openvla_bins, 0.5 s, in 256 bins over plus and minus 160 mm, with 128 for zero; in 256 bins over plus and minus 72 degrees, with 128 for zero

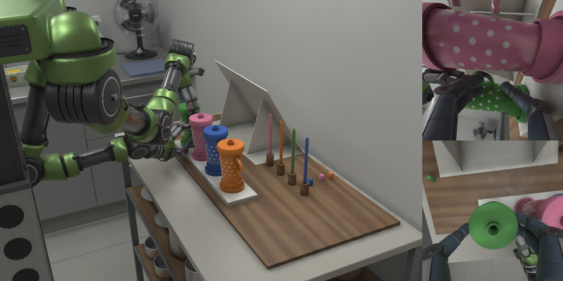R -83 -124 1711, 19 86 47, 38 38 -84, 74, tips 0 -45 145, 12 46 147, -12 45 147. L -73 -25 1691, 71 -44 54, 14 85 51, 30, tips 0 24 146, 12 -23 146, -12 -23 147. Base. Camera 1698, -4 -90 -43

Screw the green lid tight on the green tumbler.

128 128 129 129 145 136 120 128 128 128 128 128 128 128 128 128 128 128 128 128 128 128 60 128 128 128 128 128 128 128 128 128 128 128 128
